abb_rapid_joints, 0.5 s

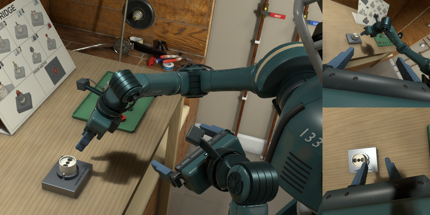R joints 48 43 -43 108 -141 97 56, 535 -263 98, 46 -13 -88, -26 -97 1, 45. L joints 43 20 -20 144 -113 88 36, 340 11 303, 36 -85 -39, -80 -50 35, 110. Torso joints 368. Base. Camera 495 687 870, -13 -81 -57, -99 9 9
T_ROB_R: MoveAbsJ [47.9,43.0,-42.6,108.0,-140.7,97.4,55.8], vmax, fine, tool0;
T_ROB_R: g_MoveTo 45.0;
T_ROB_L: MoveAbsJ [42.5,20.1,-20.2,143.7,-113.3,88.2,35.6], vmax, fine, tool0;
T_ROB_L: g_MoveTo 110.0;
Set_torso [368.1];
Set_base [0.0,0.0,0.0];

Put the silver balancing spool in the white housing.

T_ROB_R: MoveAbsJ [34.2,64.0,-31.8,115.4,-131.6,88.5,56.9], vmax, fine, tool0;
T_ROB_R: g_MoveTo 36.9;
T_ROB_L: MoveAbsJ [42.5,20.1,-20.2,143.7,-113.4,88.3,35.7], vmax, fine, tool0;
Set_base [-0.2,0.0,0.0];
